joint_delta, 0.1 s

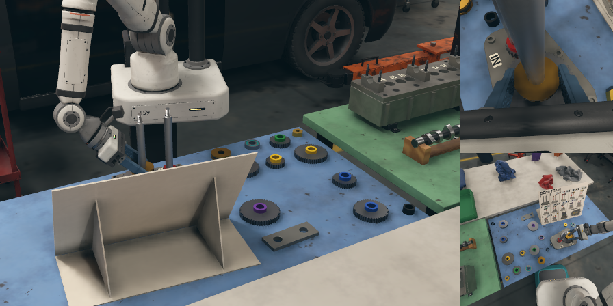R joints 31 43 118 50 59 20, 463 -72 84, 5 74 -67, 100 -6 1, 53. Torso joints 493. Base. Camera 1887 -135 902, -86 18 -48, 19 98 2

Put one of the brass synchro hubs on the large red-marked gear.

R500508498504495494486
